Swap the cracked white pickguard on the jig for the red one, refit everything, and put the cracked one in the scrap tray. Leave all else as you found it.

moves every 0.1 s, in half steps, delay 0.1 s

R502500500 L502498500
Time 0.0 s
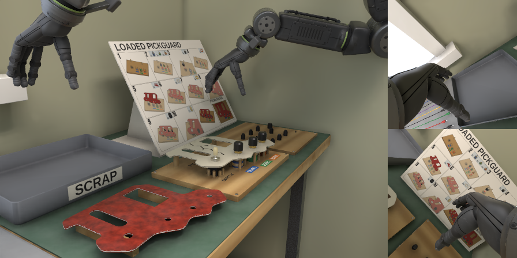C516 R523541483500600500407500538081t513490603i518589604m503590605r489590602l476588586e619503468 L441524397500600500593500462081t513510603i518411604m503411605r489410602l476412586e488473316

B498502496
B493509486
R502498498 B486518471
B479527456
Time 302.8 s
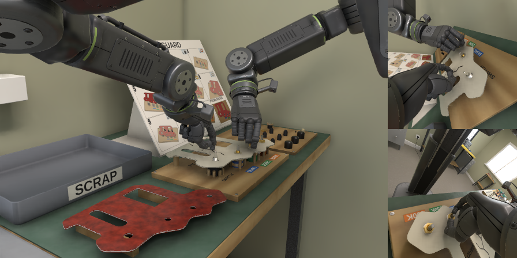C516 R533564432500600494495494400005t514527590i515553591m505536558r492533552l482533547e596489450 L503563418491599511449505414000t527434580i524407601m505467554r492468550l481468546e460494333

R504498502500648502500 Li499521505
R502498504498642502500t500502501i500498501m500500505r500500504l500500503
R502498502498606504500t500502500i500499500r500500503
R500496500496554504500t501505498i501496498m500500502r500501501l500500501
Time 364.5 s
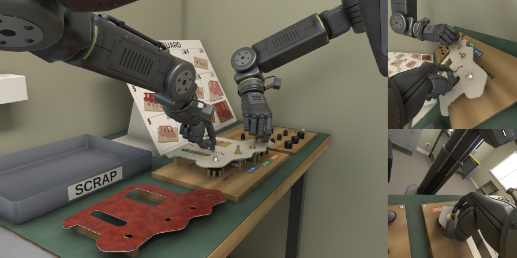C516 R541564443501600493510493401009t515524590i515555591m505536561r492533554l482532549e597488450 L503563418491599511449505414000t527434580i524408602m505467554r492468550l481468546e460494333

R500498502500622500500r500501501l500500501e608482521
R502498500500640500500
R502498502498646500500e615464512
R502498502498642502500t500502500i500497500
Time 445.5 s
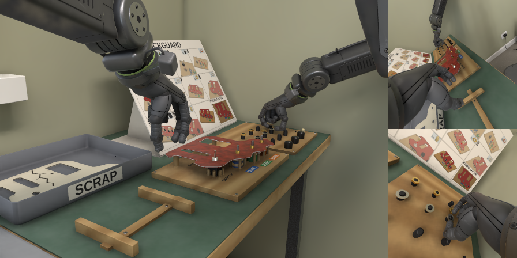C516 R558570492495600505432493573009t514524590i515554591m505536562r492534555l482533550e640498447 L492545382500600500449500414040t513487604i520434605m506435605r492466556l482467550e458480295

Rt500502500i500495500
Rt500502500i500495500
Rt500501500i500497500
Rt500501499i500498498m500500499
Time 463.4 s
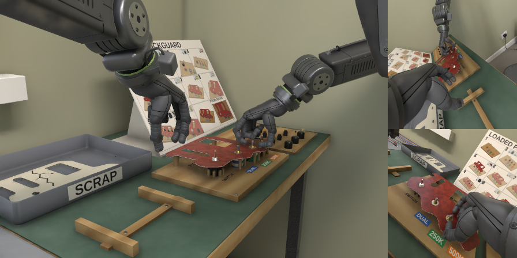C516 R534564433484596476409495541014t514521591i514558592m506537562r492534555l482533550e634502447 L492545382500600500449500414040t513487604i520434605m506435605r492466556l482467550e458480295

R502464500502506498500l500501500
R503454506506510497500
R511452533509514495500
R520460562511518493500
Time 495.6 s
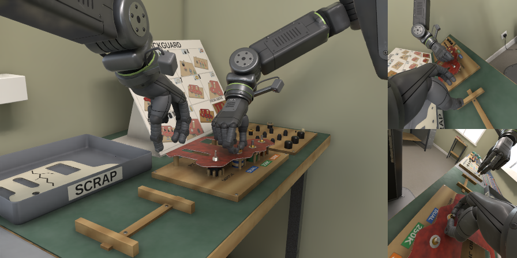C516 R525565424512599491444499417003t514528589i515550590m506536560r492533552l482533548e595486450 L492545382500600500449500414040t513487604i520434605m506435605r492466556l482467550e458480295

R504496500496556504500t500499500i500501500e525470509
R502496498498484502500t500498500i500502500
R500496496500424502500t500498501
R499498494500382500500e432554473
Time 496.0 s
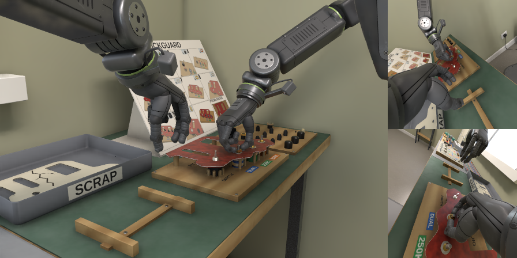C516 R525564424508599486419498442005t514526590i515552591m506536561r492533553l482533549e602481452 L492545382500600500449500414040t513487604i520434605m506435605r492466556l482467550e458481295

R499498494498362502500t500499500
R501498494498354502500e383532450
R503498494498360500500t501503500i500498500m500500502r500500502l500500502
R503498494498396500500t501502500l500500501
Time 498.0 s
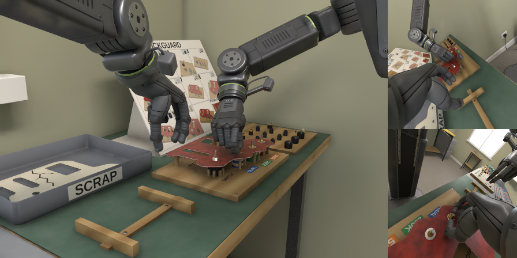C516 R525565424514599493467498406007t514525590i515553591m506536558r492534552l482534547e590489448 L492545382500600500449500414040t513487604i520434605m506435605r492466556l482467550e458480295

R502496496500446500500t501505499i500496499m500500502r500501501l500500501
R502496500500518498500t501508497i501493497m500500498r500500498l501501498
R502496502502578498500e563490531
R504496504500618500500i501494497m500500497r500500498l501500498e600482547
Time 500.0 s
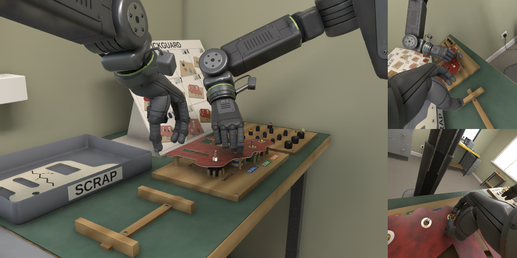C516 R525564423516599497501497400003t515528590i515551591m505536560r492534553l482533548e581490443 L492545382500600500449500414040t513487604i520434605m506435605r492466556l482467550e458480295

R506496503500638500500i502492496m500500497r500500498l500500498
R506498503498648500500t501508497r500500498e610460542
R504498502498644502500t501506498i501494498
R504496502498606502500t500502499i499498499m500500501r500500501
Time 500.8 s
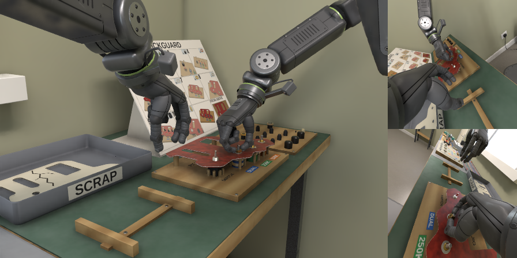C516 R525564424508599487418499442004t515527590i515553591m505536557r492534552l482533547e602481452 L492545382500600500449500414040t513487604i520434605m506435605r492466556l482467550e458480295

R499496494498362502500
R499498494498354502500e381532449
R501498494498360502500t500502501i500498501m500500505r499500504l500500503
R503498494498396500500t500502500i500499500
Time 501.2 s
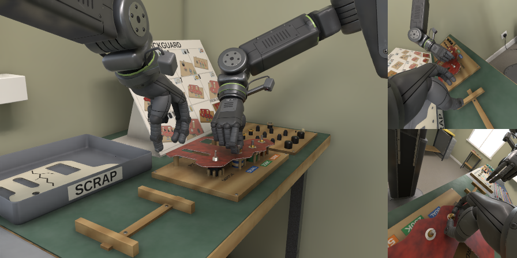C516 R525565424514599494475498403005t515527590i515554591m505536558r492534552l482533547e591489448 L492545382500600500449500414040t513487604i520434605m506435605r492466556l482467550e458480295

R502498496500446498500t501506498i501495498m500501502r500501501l500500501
R502498498500516498500t501509496i502492496m500500498r500500497l501500498e506496505
R504498500500576500500i501492496r500500497
R504496502500618500500t501509496m500500497r500500498e600484547
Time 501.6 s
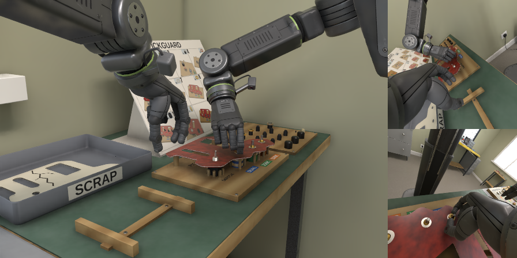C516 R525564423515599498501498400003t515529590i516552591m505536560r492534553l482533548e581490443 L492545382500600500449500414040t513487604i520434605m506435605r492466556l482467550e458480295

R506496503500638500500m500500497r500500498l500500498
R504496502500646500500r500500498e609462539
R504498502498640502500t500506498i501495498e583442531
R502498502496604502500t500501500i500499500m500500501r500500501l500500501
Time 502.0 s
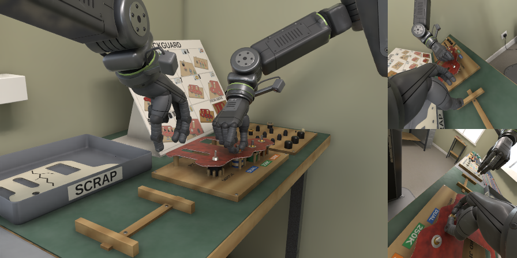C516 R526564424511599490436500423000t516531589i515551590m505536557r492534551l482533546e596487450 L493545382500600500449500414040t513487604i520434605m506435605r492466556l482467550e458480295

R502498502496562504500t500498500i500501500
Rt500497500i500502500
R500500502t500497501i500502500
Rt499497501i499502500
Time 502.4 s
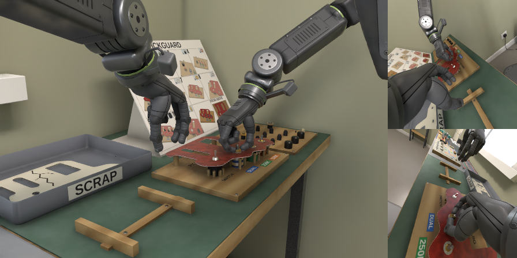C516 R525564424506599485413498451004t516528589i515553591m505536558r492534552l482533547e602480452 L492545382500600500449500414040t513487604i520434605m506435605r492466556l482467550e458480295

Rt499497501i499503500
Rt499497500
Ri500501500m500500502r500500501l500500501
Rt500498500m500500503r500500502
Rt500498500m500500503l500500501
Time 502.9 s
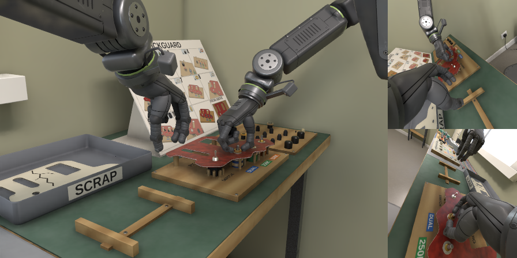C516 R525564424505599485413497452009t515525590i514556591m505536558r492534552l482533547e603480452 L492545382500600500449500414040t513487604i520434605m506435605r492466556l482467550e458480295

R502498498500476500500t500501500m500500503r500500503l500500502
R501496494500434500500t500505499i500497499m500500501r500500501
R499496494500394500500t500501500i500499500m500500501r500500501e446558478
R497498494500368500500t500503499i501496499m500500499r500501499l501500500
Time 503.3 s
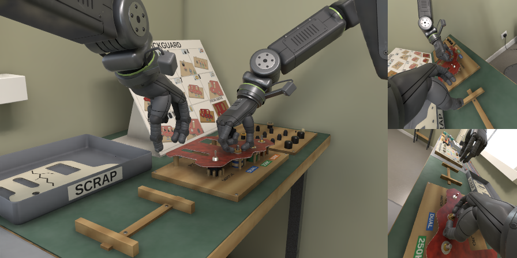C516 R525564424507599486418498443008t515525590i515556591m505536562r492533555l482533549e602483452 L492545382500600500449500414040t513487604i520434605m506435605r492466556l482467550e458480295

R497498494500358500500t500506498i501494498m500500497r500500498l501500498e386538454
R499498492498354500500t500498501i500500501m500501501r500500501l500500501e371524444
R503498494498376500500i500498502l500500501e387508446
R503496494498418500500t499500500i500499501m500500502r500500501
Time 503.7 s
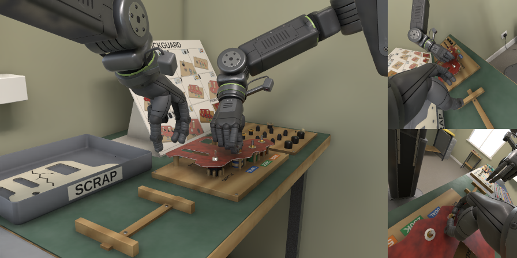C516 R525565424514599493466498406003t515528589i515551590m505536560r492534554l482533548e588490446 L492545382500600500449500414040t513487604i520434605m506435605r492466556l482467550e458480295

R502496498500482500500t500505498i501495498m500500498r500500498l500501498
R502498502500548500500e534492520
R504498504502600500500t501507497i501494497m500500497r500500497l501500498
R504496502500630500500m500500497l501500498e607476549
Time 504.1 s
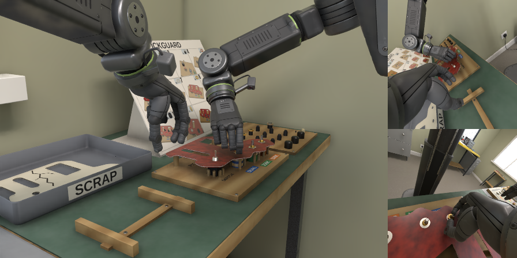C516 R525564423515599498501497400004t515527590i516551591m505537560r492534554l482533548e581489443 L492545382500600500449500414040t513487604i520434605m506435605r492466556l482467550e458480295

R506496503500644500500t501507497i501494497r500500498
R506498503498650500500t501508497i501493497m500500497r500500498l500500498e599452536
R506498503498626502500t500504499i500496499m500500499r500500499l500500499
R504498500496584504500t500499500i500500501m500500501r500500501l500500501
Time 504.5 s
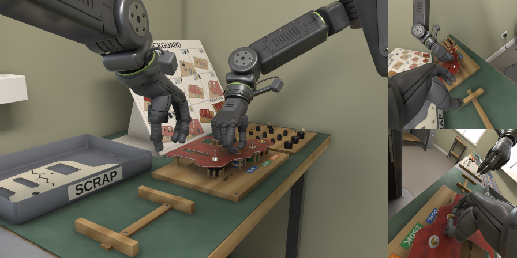C516 R525564424512599490436500423003t515528590i516550590m505537557r492534551l482533546e597485450 L492545382500600500449500414040t513487604i520434605m506435605r492466556l482467550e458480295

R502498498496520504500i500501500m500500502
R500498496498452502500t500498500i500502500e485534492
R498498496500400500500i500502500
R498498496500370500500i500502500e411548469
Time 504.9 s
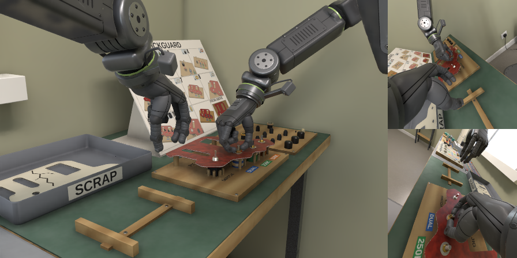C516 R525564424507599486418498442005t514526590i515551591m505537558r492533552l482533547e601482452 L492545382500600500449500414040t513487604i520434605m506435605r492466556l482467550e458480295

R499496494498356500500t500499500
R501498494498352502500e375528445
R503496494498376500500m500500504r500500503l500499503
R503496494498418500500t501504499i500497499m500500503
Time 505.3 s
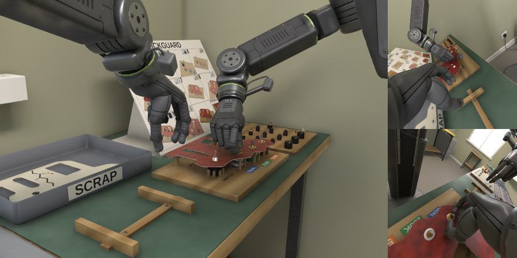C516 R525565424514599493466498406007t514525590i515553591m505537558r492534552l482533547e587489446 L492545382500600500449500414040t513487604i520434605m506435605r492466556l482467550e458480295

R504496498500482500500t500502501i499499501m500500503
R502496500500548500500t500501500i499500500e534496520
R504498504500600500500t500503499i500497499m500500499r500501499l500501499
R504496502500630500500t501508496i501493496m500500497r500500497l501500498e605476549
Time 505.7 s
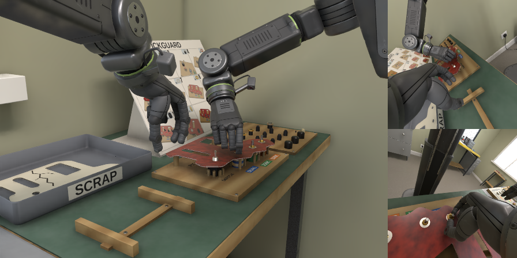C516 R525564423515599498501498400005t514526590i515552591m505536562r492533555l482532550e581490443 L492545382500600500449500414040t513487604i520434605m506435605r492466556l482467550e458480295

R506496503500644500500t501509496i501492496l501500498
R506498503498650500500i501493497m500500497l501500498
R506498503496626502500t501504499i501496499m500500499l500501500e570446525
R504498500496584504500t499500500i500500501m500500502r500500501l499500501
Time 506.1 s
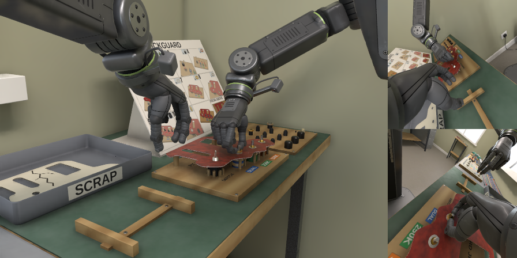C516 R525565424511599490436500423003t515528590i515551590m505536559r492533552l483533548e597485450 L492545382500600500449500414040t513487604i520434605m506435605r492466556l482467550e458480295

R502496498498520502500t500499500i500501500m500500502
R501496494500452500500t500498500i500502500l500500501
R501496494500400500500e450554481
R501498494500370500500
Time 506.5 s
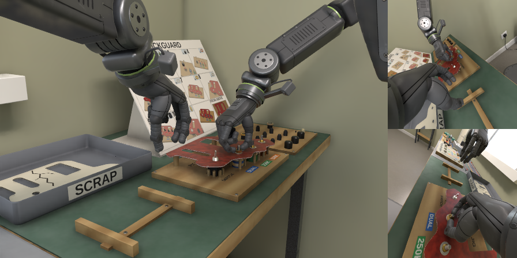C516 R525564424507599486418498442005t514526590i515552591m505536560r492533553l482533548e601481452 L492545382500600500449500414040t513487604i520434605m506435605r492466556l482467550e458481295

R500498496498356502500e390542454
R501500494498352502500i499501500m500500501r500500501
R501498494498376500500m500500502r499500502l500500501
R503498494498418500500t500503499i500498499
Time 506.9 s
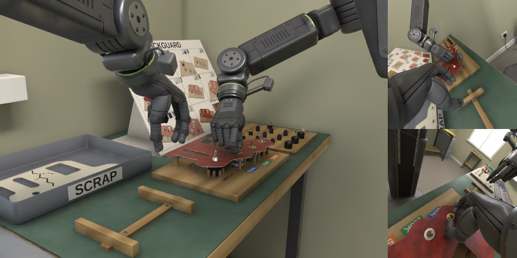C516 R525565424514599495476498403007t514525590i515553591m505536560r492533554l482533549e588489446 L492545382500600500449500414040t513487604i520434605m506435605r492466556l482467550e458480295

R502496498500482498500t501506498i501494498m500500498r500501499l500500499e479500488
R504496500500550498500t501509497i501491497r500500497
R504496502500602498500t500498501i500502501m500500501r500500501l500500501e580486541
R506498503500630500500t500502499i500499500m500500502r500500501l500500501
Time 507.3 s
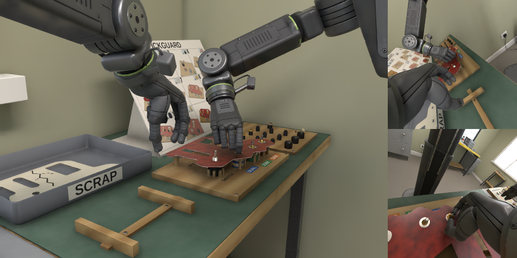C516 R525564423515599498501498400003t514527590i515551590m505536560r492534553l482533548e581490443 L492545382500600500449500414040t513487604i520434605m506435605r492466556l482467550e458480295

R506498503500644500500t501506497i501496498m500500499r500501499l500500499e616468546
R506498505500648502500t501503499i500498500r500500498e601448539
R506498503498626502500t501501500i500499500m500500499r500500499l500500499
R506498501496584504500t500499500i500501500m500500502r500500501l500500501
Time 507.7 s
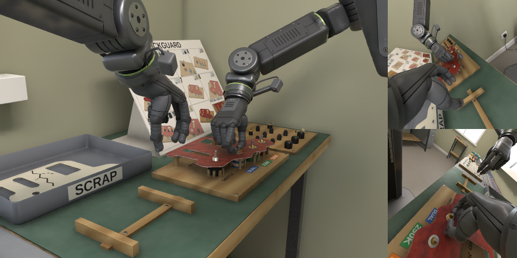C516 R525564424512599490436500423004t514527589i515551590m506536560r492534553l482533548e597486450 L492545382500600500449500414040t513487604i520434605m506435605r492466556l482467550e458480295

R504496496496520504500i500502500m500500502r500500502
R501496494498452502500t500498500i500502500e483534492
R499498494500400500500
R499498494500370500500e411550467
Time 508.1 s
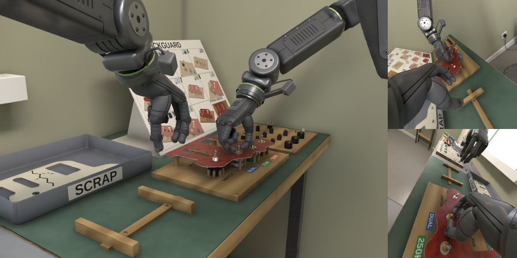C516 R525564424507599486419498442006t514526589i515552591m506536561r492534554l482533549e602483452 L492545382500600500449500414040t513487604i520434605m506435605r492466556l482467550e458480295

R499498494498358500500i500501500
R501498494498354502500t501499501m500500501l501500501e375526445
R503498494498376500500t501502501i500499501r500500501
R502496496498418500500t501502500i500498500
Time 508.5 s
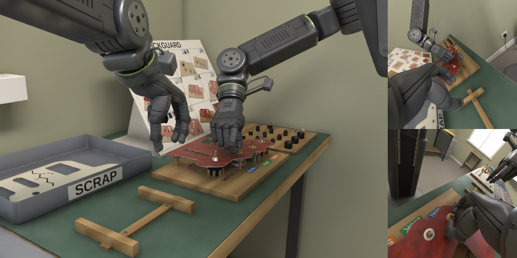C516 R525565423514599495476498403007t514525590i515553591m506536561r492534555l482533549e588490446 L492545382500600500449500414040t513487604i520434605m506435605r492466556l482467550e458480295

R502496498500482500500t500502500i499499501
R502496500500550500500i500499500
R504498502500600500500t500504498i500496498m500500499r500500498l500500499e584490541
R506496503500630500500t501508496i501493496m500500497l500500498
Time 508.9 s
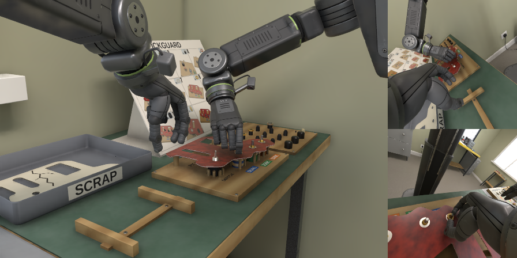C516 R525564423515599498501498400006t514526590i515552592m506536562r492534556l482533550e582490443 L492545382500600500449500414040t513487604i520434605m506435605r492466556l482467550e458480295

R506496503500644500500t501508496i501493496r500500497e612466546
R506498503500648500500t501508497i501493497m500500497l501500498
R506498503498626502500t501504499i501496499m500500499r500500499l500500499e570446525
R504498500496584504500t501500500i500499500m500500502r500500501l500500501
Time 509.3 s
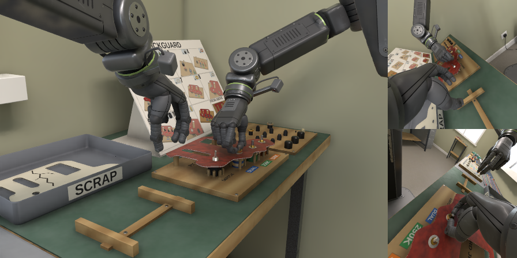C516 R525564424511599490436500423003t514528589i515550590m506536559r492534553l482533548e597486450 L492545382500600500449500414040t513487604i520434605m506435605r492466556l482467550e458480295

R502498498496520504500t500499500i500501500
R500498496498452502500t500498500i499502500e483532492
R500498496500400500500i500502500
R498496496500370500500
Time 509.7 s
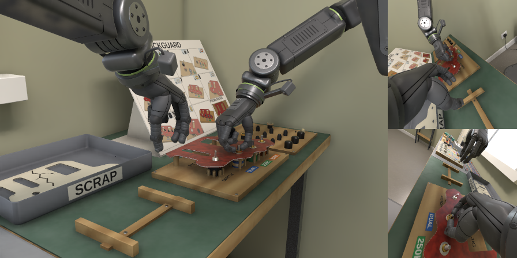C516 R525564424507599486419498442004t514526590i515551591m506536561r492534554l482533549e602483452 L492545382500600500449500414040t513487604i520434605m506435605r492466556l482467550e458480295

R499496494498358500500e386538456
R501498494498354500500i499501500r500500501
R503498494498376500500t501500501i500501501m500500502r500500502l500500501e385506446
R502496496498418500500t501503500i500498500m500500501r500500501
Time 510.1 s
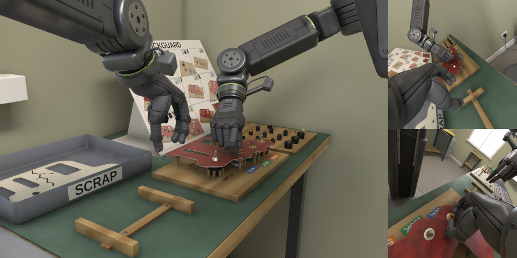C516 R525565424514599494475498403006t514526590i515553591m506536561r492534554l482533549e588490446 L492545382500600500449500414040t513487604i520434605m506435605r492466556l482467550e458480295

R502496498500480500500t501506498i501494498m500500498r500500498l500500499
R504496500500548500500t501509496i501491496l501500498
R504496502502600500500m500500497e582486543
R504496502500632500500t501508497m500500497r500500498l501500498
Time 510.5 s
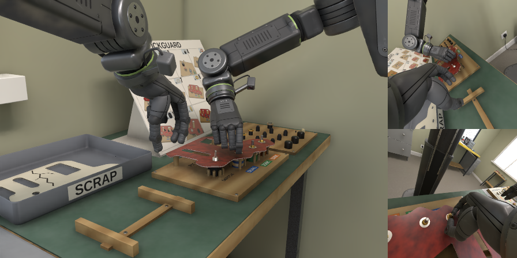C516 R525564423515599498501497400003t514528590i515551590m506536560r492534553l482533548e581490443 L492545382500600500449500414040t513487604i520434605m506435605r492466556l482467550e458480295

R506498503500644500500i501493497r500500498l500500498e614466546
R506498503498650500500m500500497r500500498e599452536
R506498503496626502500t501504498i501496498m500500499
R504500500496584502500t500500499i500499500m500500501r500500501l500500501
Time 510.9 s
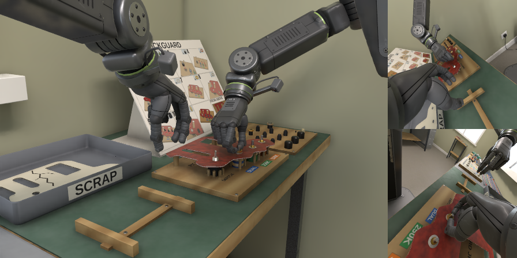C516 R525564424511599490436499423003t514528590i515551591m506536557r492534551l482533546e597485450 L492545382500600500449500414040t513487604i520434605m506435605r492466556l482467550e458480295

Rt500499500i500501500m500500502
R502500498t500498500i500502500
Rt500498501i499503500
Rt500497501i499503500
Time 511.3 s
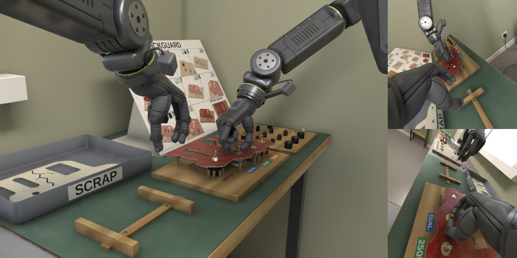C516 R525564424506599485413498451005t514527590i515551591m506536558r492534552l482533547e602480452 L492545382500600500449500414040t513487604i520434605m506435605r492466556l482467550e458479295

Rt500497500i500503500
Ri500502500m500500501r500500501l500500501
Ri500502501m500500503r500500502
R502498498500476500500t501501501i500500501l500500501e492516497
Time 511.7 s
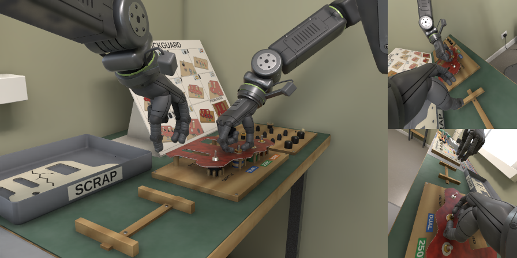C516 R525564424506599485413498451010t514523590i515555591m506536558r492533553l482533547e602480452 L492545382500600500449500414040t513487604i520434605m506435605r492466556l482467550e458479295

R503496494500434500500m500500503r500500502l500500501
R503496492500394502500t500501500l500500501e450554481
R501496492500368502500l500500501e417552469
R501498494498358502500l500500501e390540456
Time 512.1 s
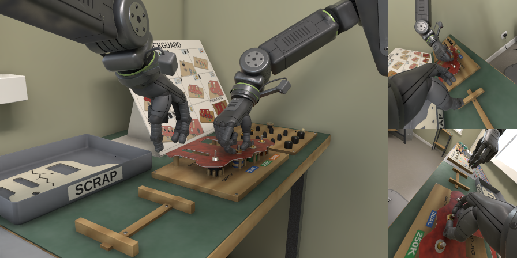C516 R525564423511599489434499425009t515524591i515555592m506536562r492533555l482533549e599484451 L492545382500600500449500414040t513487604i520434605m506435605r492466556l482467550e458480295

R503498494498354502500
R503498494498376500500t500504500i500495500r500500501
R503498494500418500500
R502498498500482498500t501500500i500499500e477500488
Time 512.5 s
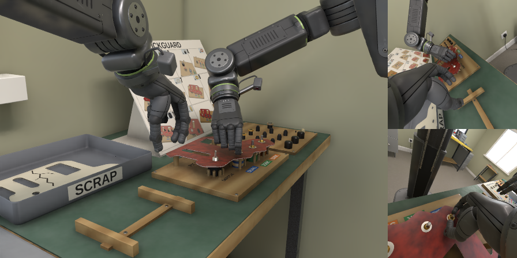C516 R525564423515599497500497400006t514526590i515553592m506536562r492533555l482533550e584490445 L492545382500600500449500414040t513487604i520434605m506435605r492466556l482467550e458480295

R502496500500550498500t500502499i500499499r500500499
R504496502500600498500t501505497i501496497m500500498r500500498l501500498e578484540
R506496503500630500500t501509496i502492496m500500497r500500497
R506498503500644500500t501507497i501495497e614466546
